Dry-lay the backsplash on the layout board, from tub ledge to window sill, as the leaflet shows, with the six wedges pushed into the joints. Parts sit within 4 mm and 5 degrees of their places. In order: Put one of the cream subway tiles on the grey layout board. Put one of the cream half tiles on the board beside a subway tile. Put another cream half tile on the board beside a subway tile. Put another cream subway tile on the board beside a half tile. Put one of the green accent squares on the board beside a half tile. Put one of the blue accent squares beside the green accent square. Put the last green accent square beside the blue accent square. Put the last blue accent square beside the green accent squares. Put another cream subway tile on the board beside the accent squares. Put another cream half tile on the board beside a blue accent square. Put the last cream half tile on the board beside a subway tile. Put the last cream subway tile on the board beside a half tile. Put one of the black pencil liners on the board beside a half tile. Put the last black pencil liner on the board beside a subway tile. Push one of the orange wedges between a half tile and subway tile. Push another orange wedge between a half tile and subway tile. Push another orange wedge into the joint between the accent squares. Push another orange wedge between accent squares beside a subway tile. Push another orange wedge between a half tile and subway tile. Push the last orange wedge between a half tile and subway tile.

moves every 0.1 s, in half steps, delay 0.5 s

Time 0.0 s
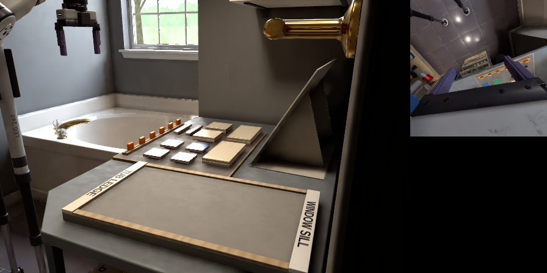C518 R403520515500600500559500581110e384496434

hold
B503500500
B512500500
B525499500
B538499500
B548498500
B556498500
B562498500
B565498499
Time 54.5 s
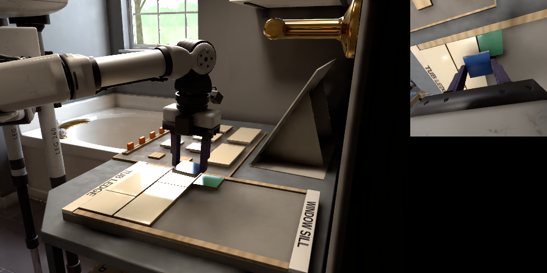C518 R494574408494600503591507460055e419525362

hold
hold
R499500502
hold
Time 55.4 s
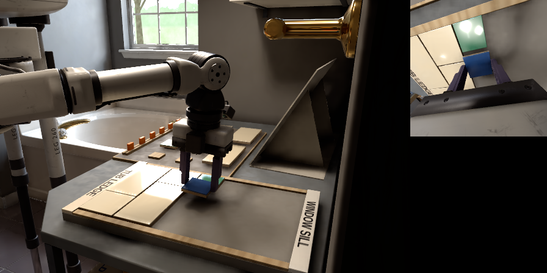C518 R498579399493600503591507460055e420528361

R500510500
R500510500
R499510502
R499508502
R499506502
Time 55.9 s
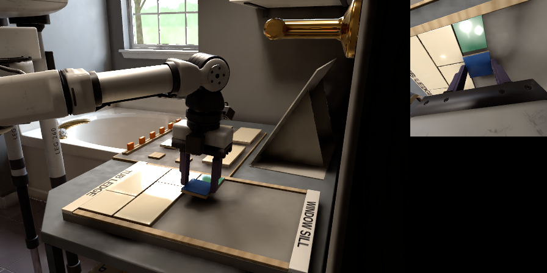C518 R498580399493600503591507460055e420529361

R499504502500500500510
R499502502500500500508
R500500500
hold
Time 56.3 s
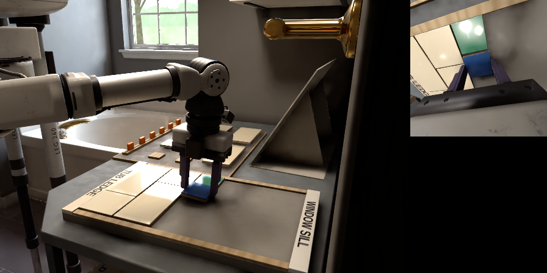C518 R498582400493600503591507460055e420530361

hold
hold
hold
hold
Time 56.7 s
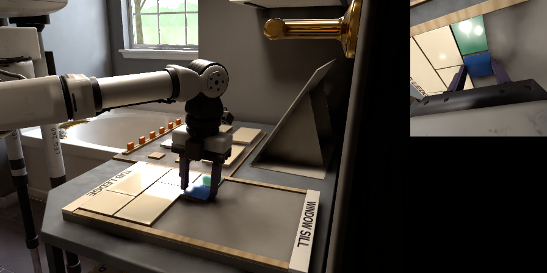C518 R498583400494600503591507460063e419530361

R500486500
R499472504
R494458525
R487456550500500500503
R480468577500500497500
R475486595500500497504
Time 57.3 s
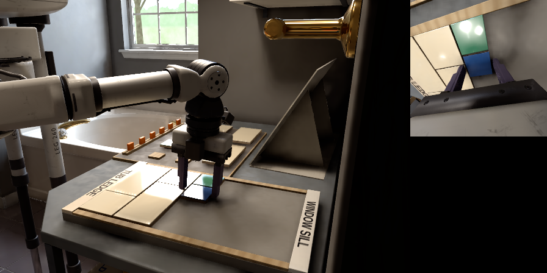C518 R498583400493600503591507460063e420530361

R473496604500500497500
R473500604
R472500602498500499500e542492527
R473500604500500497503
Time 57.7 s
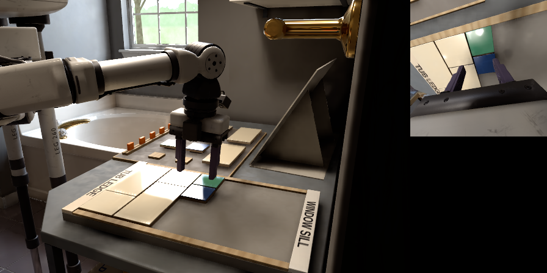C518 R496574407494600503591507460063e421526362

R473500604500500497500
R473500604500502497500
R472500605
R472500605500500497500
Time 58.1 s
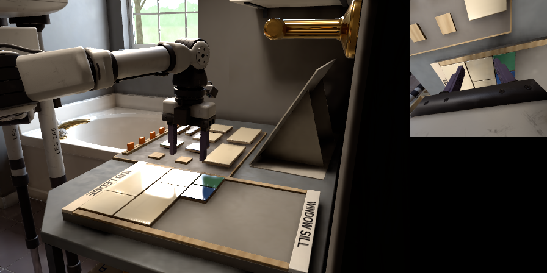C518 R490573429496600502591505460067e426523366

R473500604
R473504601500500497503
R476512593
R479518581
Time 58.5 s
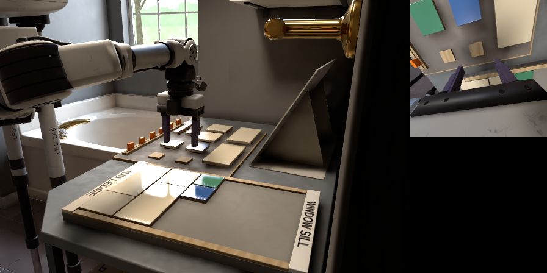C518 R485573452498600501591502459070e436520374

R486522554
R493524527
R497516508
R499508502
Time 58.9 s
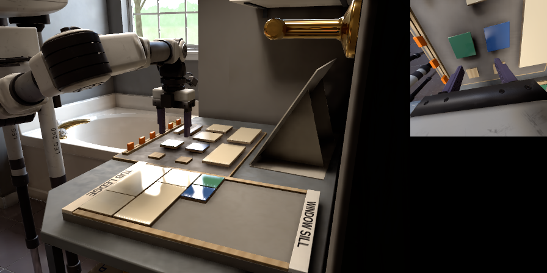C518 R479574474500600500591500459070e448516387

hold
hold
hold
hold
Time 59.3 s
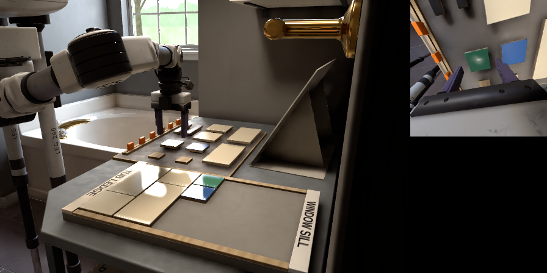C518 R477579484500600500591500459073e455516397

hold
R501508498
R501516498
R500522500
R499522502500500500487
R500516500
R500510500
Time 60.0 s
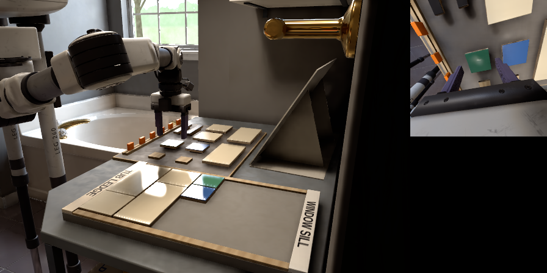C518 R477579484500600500591500459073e455516397

hold
hold
R500500500500500500460
R500500500500500500460
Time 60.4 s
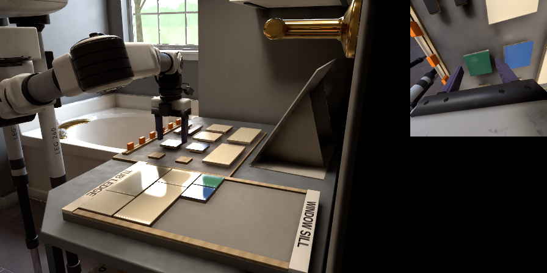C518 R477584484500600500591500459073e456518397

R500500500500500500490
R500500500500500500490
R500500500500500500490
hold
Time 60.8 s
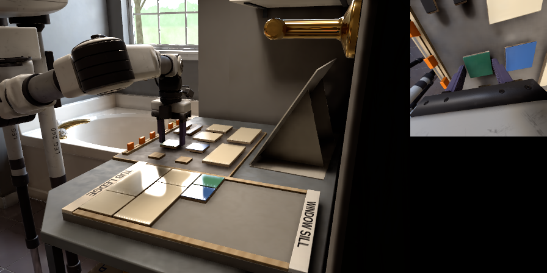C518 R477585484500600500591500459060e456518397

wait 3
R501484498
R501468496
R503452478
R507448456
R512462428
R515484406500500503500
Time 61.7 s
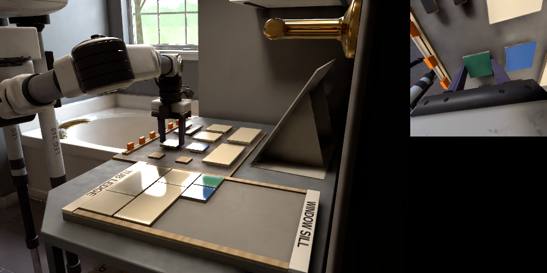C518 R477584484500600500591500459055e456518397

R518496395
R519500391500500503500
R519500391500500503500
R519500391e440526443
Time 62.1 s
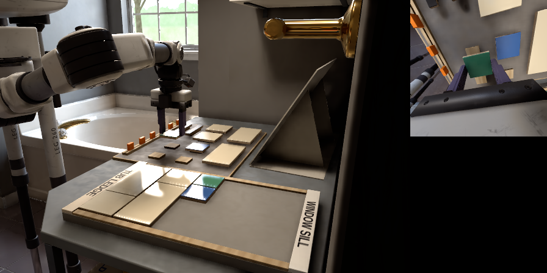C518 R478575477500600500591500459055e452515393

R517500392500498503500
R517500392
R519500391500500503500
R519500391
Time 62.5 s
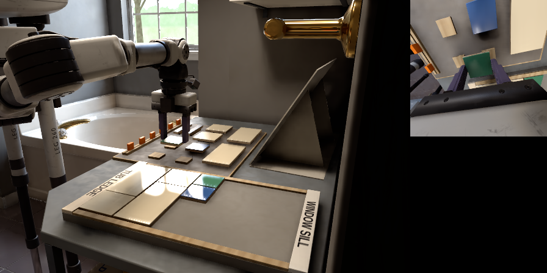C518 R482574455498600501591502459055e439517377

R517500392500500503500
R517500392
R519500393500500503500
R519504393499500504500
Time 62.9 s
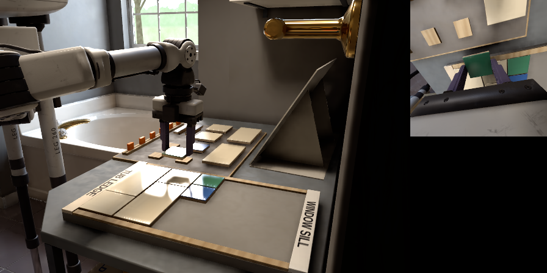C518 R485574431496600502592504460055e426523366

R518512402
R514520414
R510524444
R504524473500500500500
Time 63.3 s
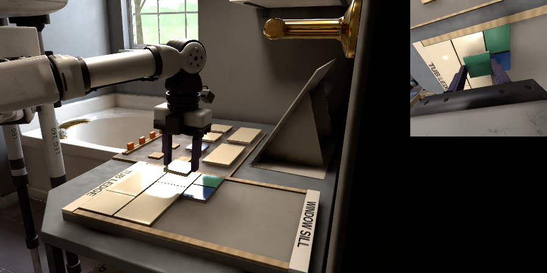C518 R489574408494600503591506460055e416526360

R501518491
hold
hold
R500500503
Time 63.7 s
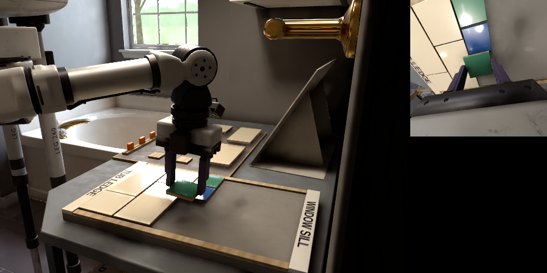C518 R491577388492600503591508460055e411528358

hold
hold
hold
R500502500
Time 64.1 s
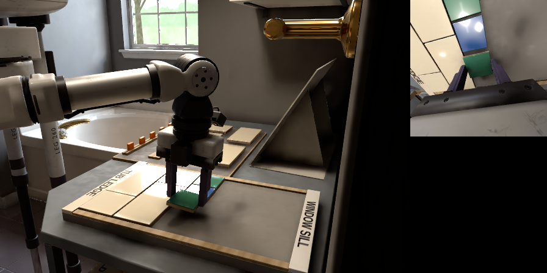C518 R492580386492600503591508460055e411530357

R500506500
R500510500
R500510500
R499510502
R499508502
R500506503
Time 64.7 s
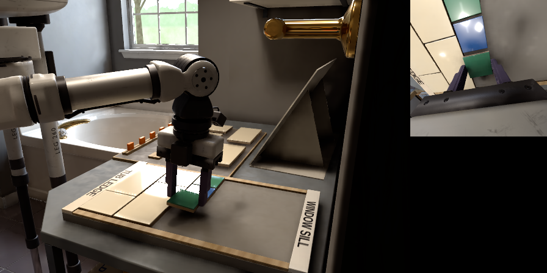C518 R492580386492600503591508460055e411530357

R500506503
R499504502500500500510
R500502500500500500508
hold
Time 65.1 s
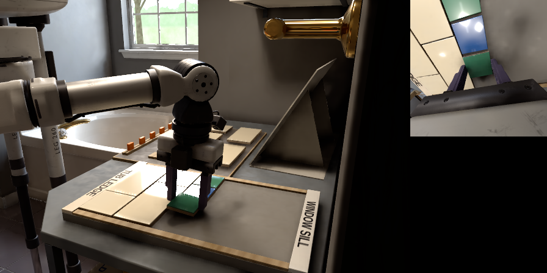C518 R492582386492600503591508460055e411531357

hold
hold
hold
hold
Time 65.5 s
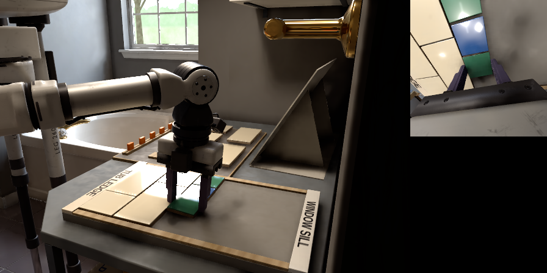C518 R492583387493600503591508460055e411532357

hold
R500486500
R499470504
R500456524
R502452553500500500503
R504468581498500499500
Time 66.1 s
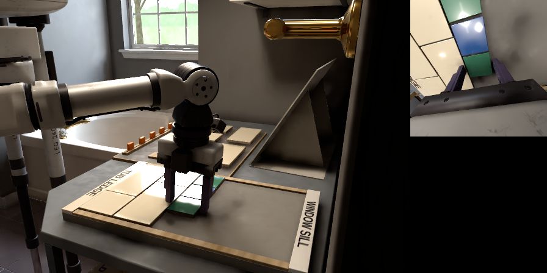C518 R492583387492600503591508460063e411532357

R504486601500500497504
R504498608500500497500
R504500608500500497500
R506500609500500497500
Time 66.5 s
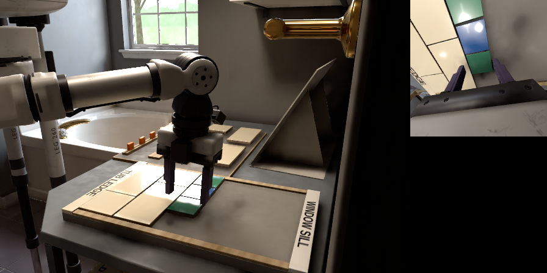C518 R492578389493600503591508460063e411529358

R505500611500500497503
R505500611500500497500
R504500608500500497500
R504500608500500497500
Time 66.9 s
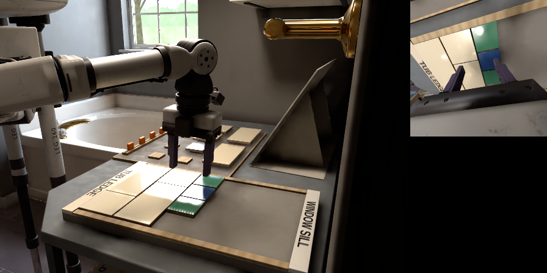C518 R493573409494600502591506460067e419525362

R503500610500502497500
R505500611500502497500
R505504607500500497503e560498564
R506510599500500497500e555504564
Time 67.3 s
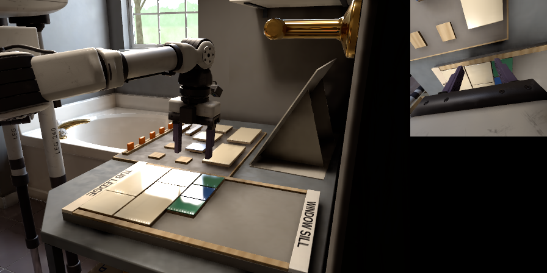C518 R494573432496600501591504460070e432523370

R505518587500500497500
R503524558500500497500
R500524527
R500516507
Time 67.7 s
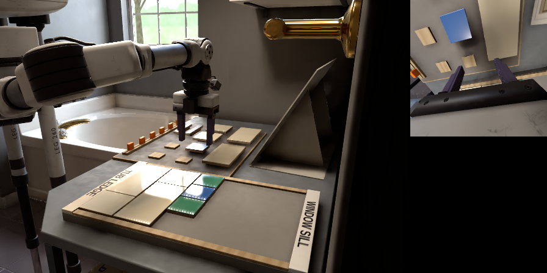C518 R496573456498600500591502459070e445520382

R500508503
hold
R500500500
hold
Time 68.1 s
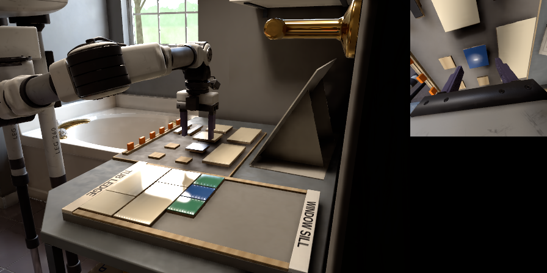C518 R497577474500600499591500459073e455520394

hold
hold
R500508500
R498516499
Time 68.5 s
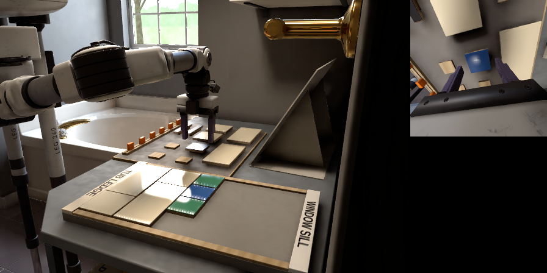C518 R497579475500600500591499459073e456521395

R498522499
R500522500500500500487
R500516500
R500510500
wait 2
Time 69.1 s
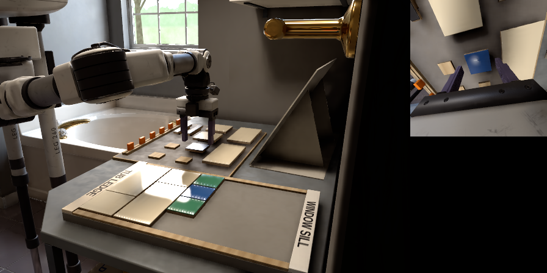C518 R497581475500600500591499459073e456522395

R500500500500500500460
R500500500500500500460
R500500500500500500490
R500500500500500500490
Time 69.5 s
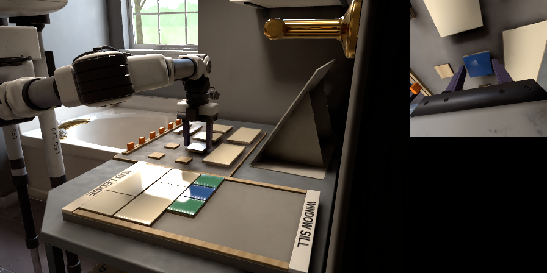C518 R497584475500600499591499459060e456524394

R500500500500500500490
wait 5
R500484500
R501468496
R497452476
R496446450
R492462421502500501500
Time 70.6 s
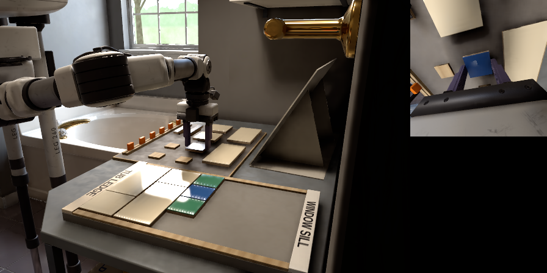C518 R497585475500600499591499459055e456524394

R490484400500500503500
R490496390500500503500
R491500388500500503500
R490500385500500503500
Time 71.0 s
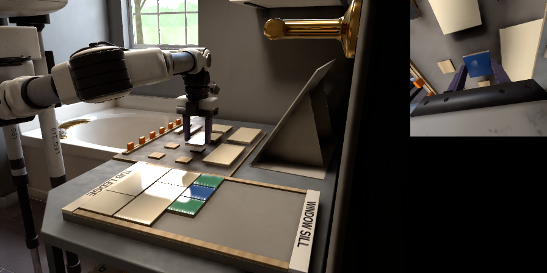C518 R497579473501600499591499459055e455521393

R489500387500500503500
R489500387500498503500
R489500387499498504500
R491500388
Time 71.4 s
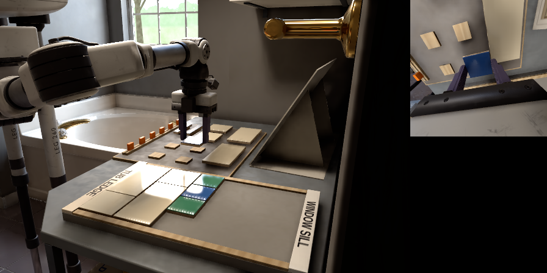C518 R494573453499600500591501459055e443520379

R491500388500500503500
R490500385
R489500387500500503500
R491500388
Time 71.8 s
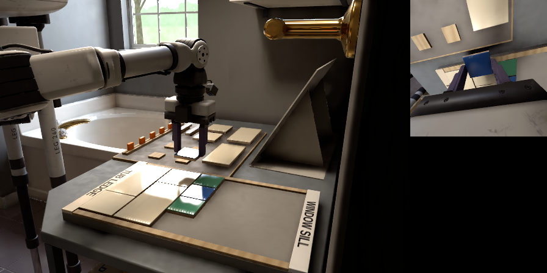C518 R492574429497600501591503460055e428523367

R491502391500500503500
R491510398
R491520408499500502500
R496526440499500502500
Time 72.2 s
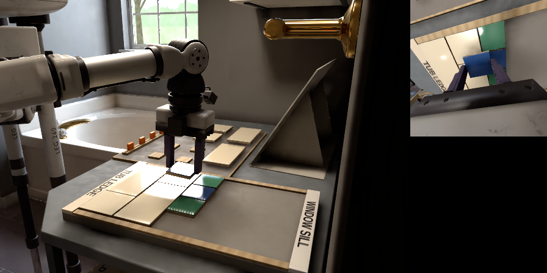C518 R489574404495600502592505460055e414526359

R498528472
R500518493
R498508499
hold
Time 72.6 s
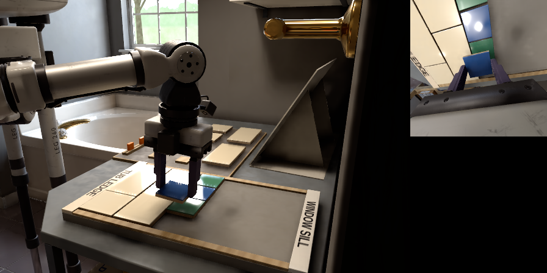C518 R487574381493600503591507460055e405528356

R500500500
hold
hold
hold
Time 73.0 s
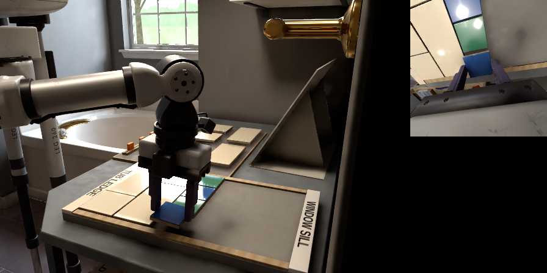C518 R486580373493600502591508460055e402530355

R502502501
R502504501
R502508501
R500510500
R500510500
R500508500
R499508502
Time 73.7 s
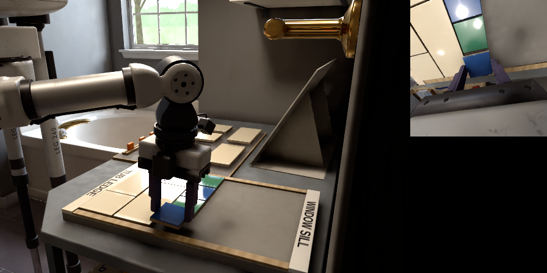C518 R486580373493600502591508460055e402531355

R499506502
R500504500500500500510
R500502500500500500508
hold
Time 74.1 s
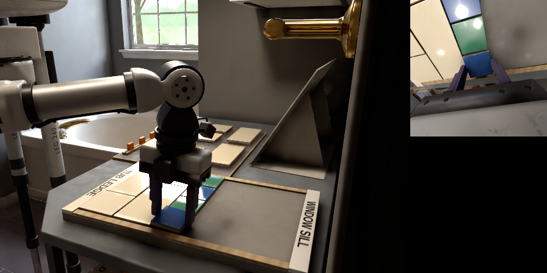C518 R486582373493600502591508460055e402532355

hold
hold
hold
hold
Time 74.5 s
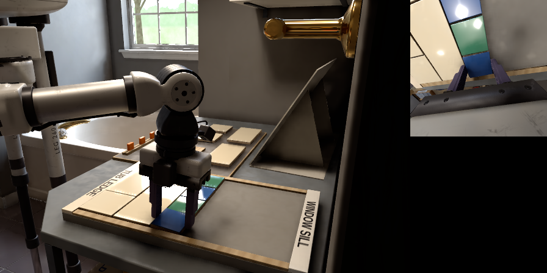C518 R486583373493600502591508460055e402532355

hold
R500484500
R502468504500500500507
R509456529
R518456554498500499510
R525470582e543470518
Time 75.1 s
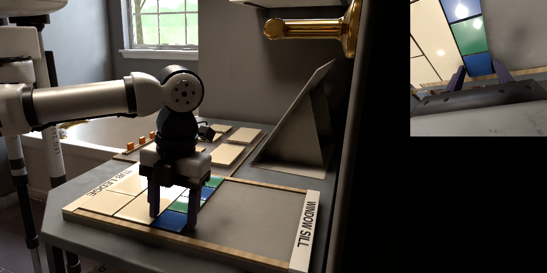C518 R486583373493600502591508460063e402532355

R533488599500500497512e551476521
R534498608e560484526
R536500609500500497503e565490529
R536500609e566492532
